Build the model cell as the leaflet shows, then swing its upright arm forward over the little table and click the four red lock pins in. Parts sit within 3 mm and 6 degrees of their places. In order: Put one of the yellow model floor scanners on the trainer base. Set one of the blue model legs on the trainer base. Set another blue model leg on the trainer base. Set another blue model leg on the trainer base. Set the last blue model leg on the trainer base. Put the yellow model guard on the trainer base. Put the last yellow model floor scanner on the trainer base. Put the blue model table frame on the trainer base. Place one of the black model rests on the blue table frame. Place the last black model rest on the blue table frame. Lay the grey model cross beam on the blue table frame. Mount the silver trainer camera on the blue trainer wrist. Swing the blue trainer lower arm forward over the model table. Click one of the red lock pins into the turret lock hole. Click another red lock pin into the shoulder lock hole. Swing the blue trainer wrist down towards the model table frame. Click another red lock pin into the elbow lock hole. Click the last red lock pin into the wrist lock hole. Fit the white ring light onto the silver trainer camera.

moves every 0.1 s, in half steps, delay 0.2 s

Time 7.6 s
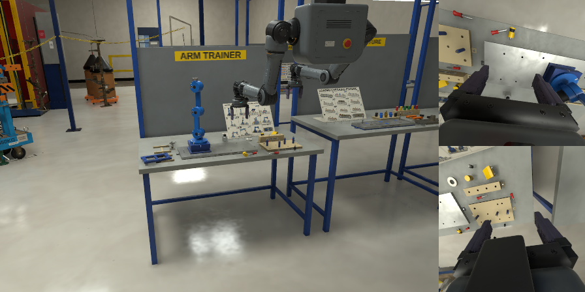C519 R639594810500600500596500526094e671548726 L532618744500600500404500474094e565567660

hold
L500504494
L497510484500502500500
L493522466498510502500
L490536447498520504500
L486548429496532506500
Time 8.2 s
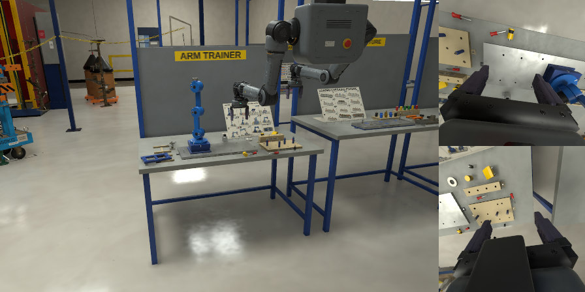C519 R639594811500600500596500526094e671548726 L532620740499600500403499477094e566568656

L483554419495542508500
L483556417493550509500
L481554417491552509500
L484552421489552509500
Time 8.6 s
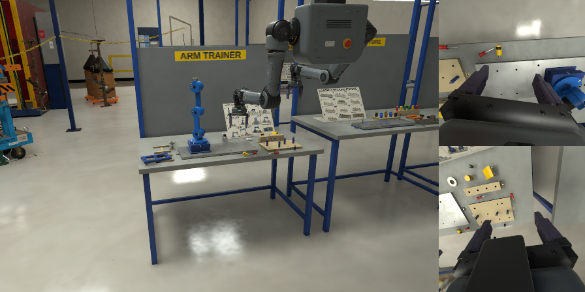C519 R639594810500600500596500526094e671548726 L528631724493600497400493507094e566569642

L484550425489552509500
L484548427489552509500
L484546429487552507500
L484544431484552505500
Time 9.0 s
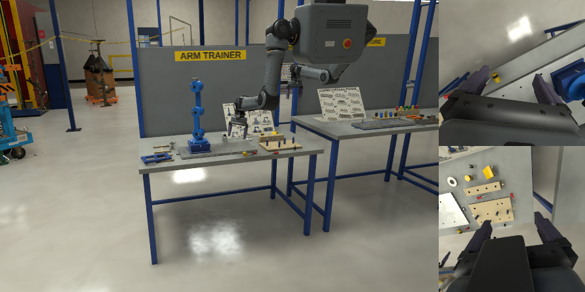C519 R639594810500600500596500526094e671548726 L525643707484598493412489546094e560567627

L485544433484552505500
L484544431482552505500
L484546429480552506500
L484546431480550506500
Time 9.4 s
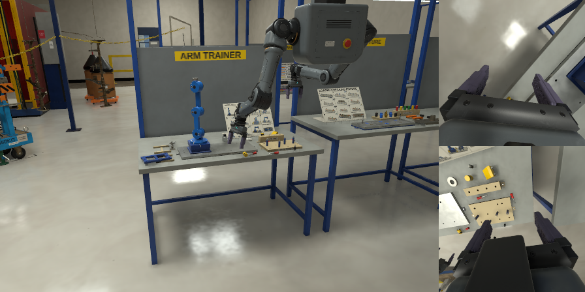C519 R639594810500600500596500526094e671548726 L522652691476596488438494578094e548562617

L484546429480550504500
L486548427480550502500
L486550423478550502500
L484552421476548502500
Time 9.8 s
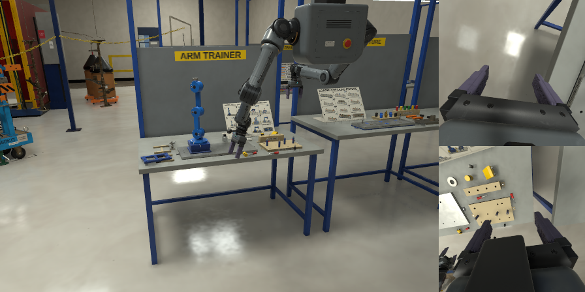C519 R639594810500600500596500526094e671548726 L518663675467593485473506596094e534555614

L481554417476544502500
L483552419480538502500
L486546427484532501500
L490536445488520501500
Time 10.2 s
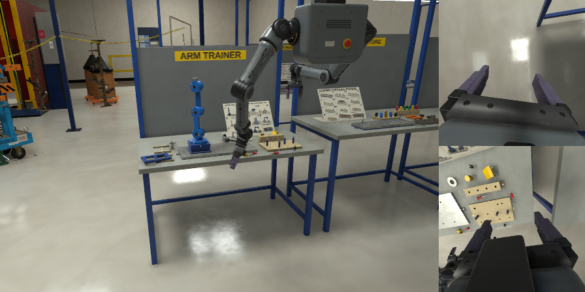C519 R639594810500600500596500526094e671548726 L515675657460590481506523597094e527551617

L493524464494510500500
L497512482
hold
hold
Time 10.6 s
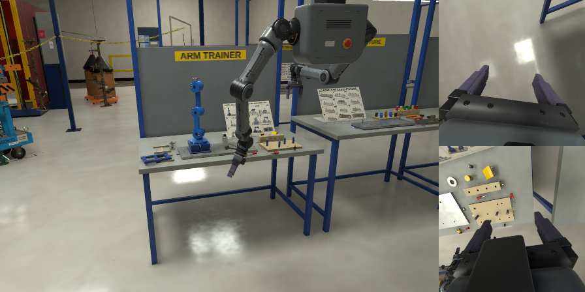C519 R639594810500600500596500526094e671548726 L513680649458588481516528595094e527552618

hold
hold
B501503500
B503509500
B506519500
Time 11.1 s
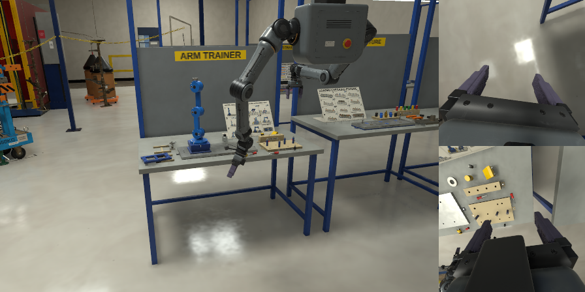C519 R639594810500600500596500526094e671548726 L513681648458588481515528595094e526552618

B508529500
B511537500
B513545500
B515551500
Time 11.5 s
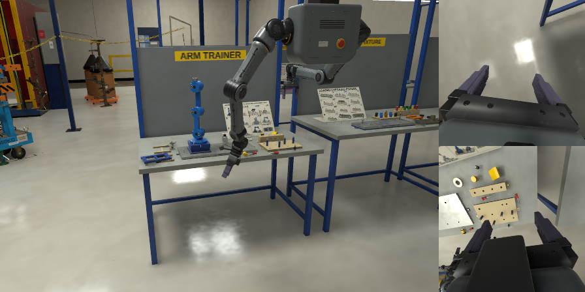C519 R629594811500600500596500526094e664548726 L503681649458588481515528595094e519552618

B517557500
B518561500
B519563500
B519564500
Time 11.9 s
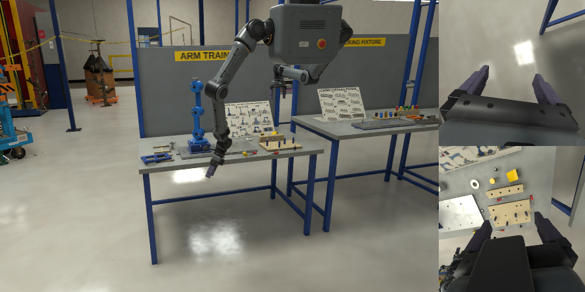C519 R601594811500600500596500526094e633548727 L475681649458588481515528595094e489552619

B519564500
B519563500
B518560500
B517556500
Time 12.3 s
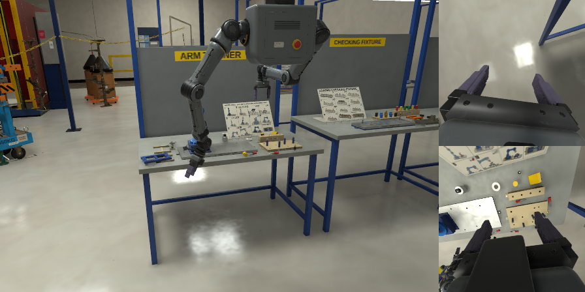C519 R571594812500600500596500526094e604548728 L445680650457588480515528595094e459552620

B515550500
B513543500
B510536500
B508527500
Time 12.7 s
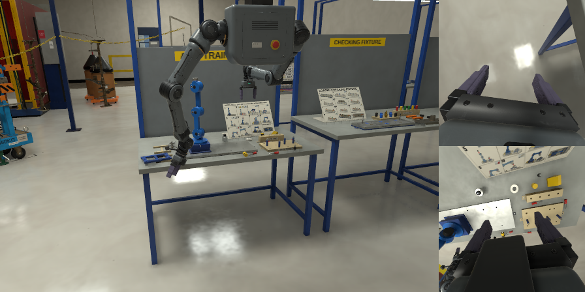C519 R548594813500600500596500526094e580548728 L421680651457588480515528595094e436552620

B505518500
B503508500
hold
hold
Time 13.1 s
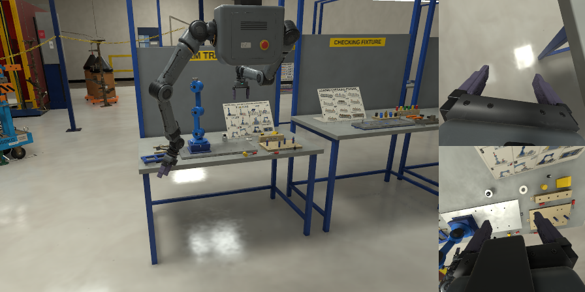C519 R538594813500600500596500526094e571548729 L412680651458588480515528595094e427552620

hold
hold
hold
hold
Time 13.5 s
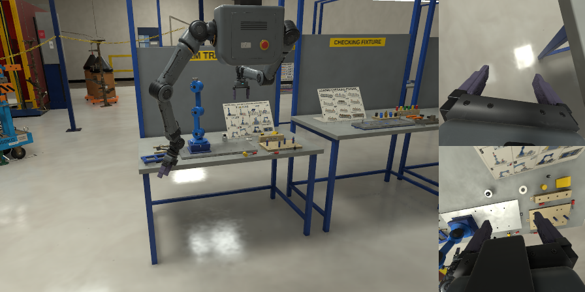C519 R539594813500600500596500526094e572548729 L413680651458588480515528595094e427552620

hold
R500506500e500506500 L500506500e500506500
R500516500e500516500 L500516500e500516500
R500526500e500526500 L502526500e500526500
R500534500e500536500 L500534500e500534498
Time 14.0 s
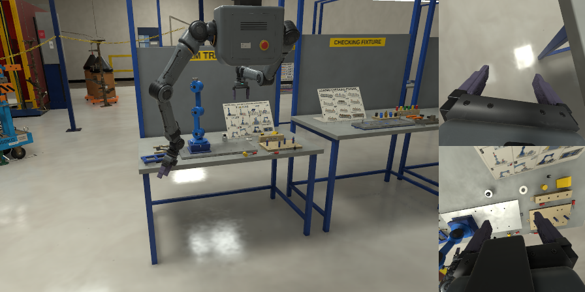C519 R539596813500600500596500526094e572549729 L413682651458588481515528595094e427553621

R500542500e500542500 L500542500e500542500
R500548500e500544500 L500550498e504546504
R500552500e500542498 L500554500e507548507
R500548500e500542500 L500546500e504544504
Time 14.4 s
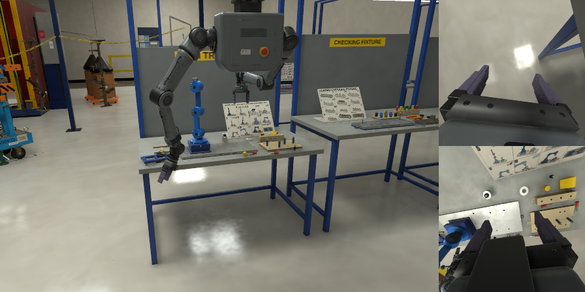C519 R539605813500600500596500526094e572558729 L413692651458588481515528595094e427562621

R500542500e500540500 L502540500e500540500
R500536500e500540500 L500536498e498538498
R500538500e500540500 L500540500e500540500
R500542500e500540500 L500542500e500542502
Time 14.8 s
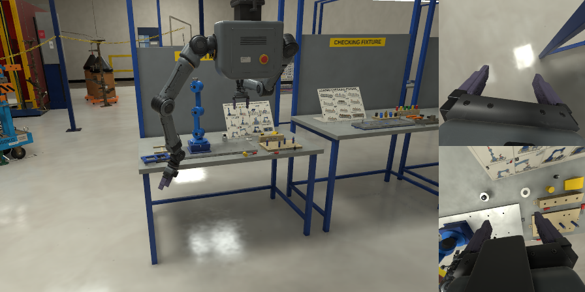C519 R539615813500600500596500526094e572567729 L413701651458588481515528595094e428572621

R500542500e500540500 L500540500e500540500
R500538500e500540500 L500536500e498538498
R500538500e500540500 L500538500e500540500
R500538500e500540500 L500540500e500540500
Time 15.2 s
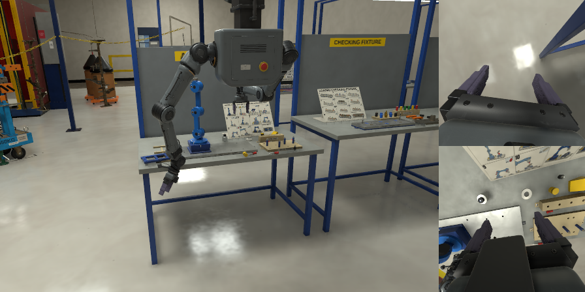C519 R539624813500600500596500526094e572576729 L413710651458588481515528595094e428581621

R500542500e500540500 L500542500e500540500
R500540500e500540500 L500540500e500540498
R500538500e500540500 L500538500e500540498
R500540500e500540500 L500540500e500540500
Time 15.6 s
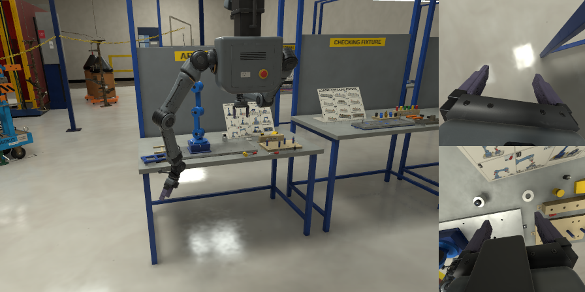C519 R539633813500600500596500526094e572585728 L413719651458588481515528595094e428590622

R500540500e500540500 L500540500e500540500
R500538500e500540500 L500538500e498540498
R500540500e500542500 L500540500e500540500
R500540500e500540500 L500540500e500540500
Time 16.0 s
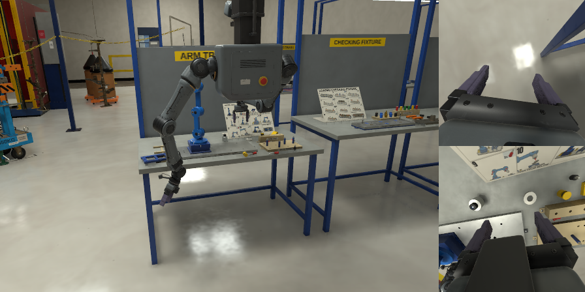C519 R539642813500600500596500526094e572593729 L413728651458588481515528595094e428598621

R500540500e500540500 L502540500e500540500
R500540500e500540500 L500540500e498540500
R500536500e500540500 L500536500e496538496
R500526500e500540500 L500526500e493532491
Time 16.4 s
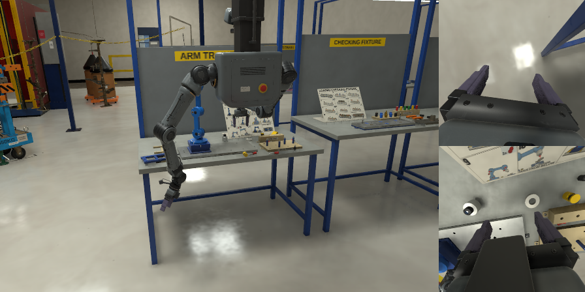C519 R539649813500600500597500526094e572600729 L413736651458588480515528595094e428605621

R500516500e500526500 L500518500e496522494
R500508500e500510500 Le498510500
hold
hold
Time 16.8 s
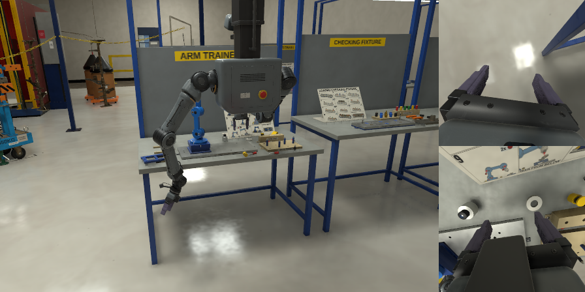C519 R539654813500600500596500526094e572608729 L413741651458588480515528595094e427612620

hold
R505502510500500500460
R510502525500502500460
R524498546500504500460
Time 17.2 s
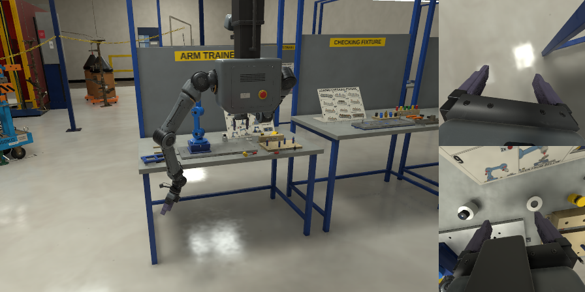C519 R539655813500600500596500526094e572608729 L413741651458588480515528595094e427612620

R539498563500508500500
R560498567500512500500
R575498562500514500462
R590500543502516500500
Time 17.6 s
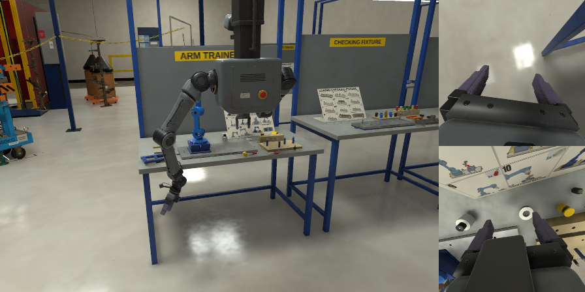C519 R548655826500600499598500521071e573598739 L413741651458588481515528595094e427612620

R596504520502516500500
R600512494500516500500
R595516478500516500500
R580526466500514500500
